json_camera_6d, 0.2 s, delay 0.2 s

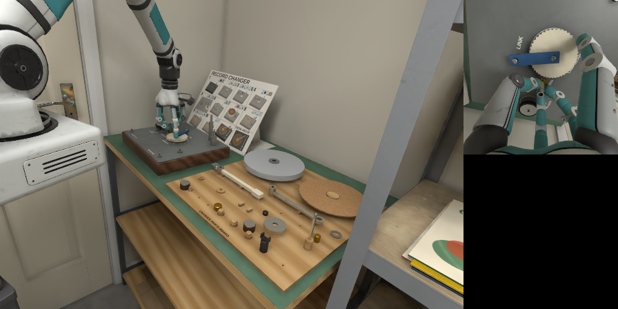R -239 -108 1045, -8 91 41, -99 -3 -13, 11, tips 0 -13 144, 89 -29 145, 8 10 143, -8 13 145, -89 -29 146. Base. Camera 436, 8 -91 -41
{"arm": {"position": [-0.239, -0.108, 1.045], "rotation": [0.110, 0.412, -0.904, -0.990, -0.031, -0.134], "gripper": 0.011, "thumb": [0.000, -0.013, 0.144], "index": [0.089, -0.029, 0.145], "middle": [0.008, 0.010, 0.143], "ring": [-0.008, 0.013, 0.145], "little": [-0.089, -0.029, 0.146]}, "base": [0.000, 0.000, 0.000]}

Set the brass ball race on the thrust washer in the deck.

{"arm": {"position": [-0.241, -0.107, 1.044], "rotation": [0.109, 0.417, -0.902, -0.991, -0.026, -0.132], "gripper": 0.000, "thumb": [0.000, -0.008, 0.141], "index": [0.089, -0.029, 0.145], "middle": [0.004, 0.007, 0.141], "ring": [-0.006, 0.008, 0.142], "little": [-0.089, -0.029, 0.146]}, "base": [0.000, 0.000, 0.000]}
